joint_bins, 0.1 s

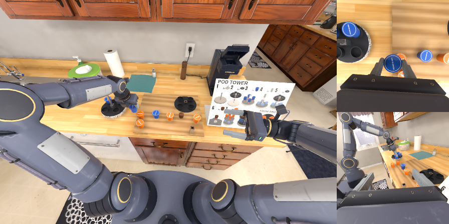R joints 33 1 -6 119 54 92 52, 332 -217 1163, 26 95 -18, 96 -28 -7, 110. L joints 12 17 13 102 -31 46 11, 499 261 1034, 30 -2 -95, -7 -100 0, 50. Torso joints 540. Base. Camera 48 6 1549, 63 5 -77, 8 -100 0

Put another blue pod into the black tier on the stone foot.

128 128 128 128 128 128 128 255 138 129 130 122 126 130 134 111 128 128 128 128
